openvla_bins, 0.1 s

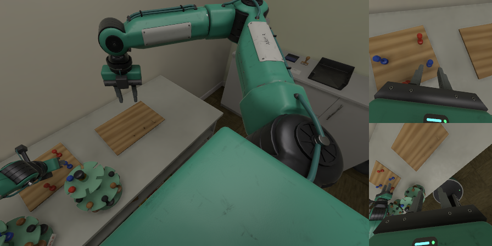R -205 -89 546, -11 63 77, 97 -9 21, 39. L -584 189 686, -24 10 97, 91 -31 26, 37. Base. Camera 770, 0 -63 -78

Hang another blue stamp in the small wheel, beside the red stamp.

128 128 128 128 128 128 90 128 128 128 128 128 128 86 128 128 128
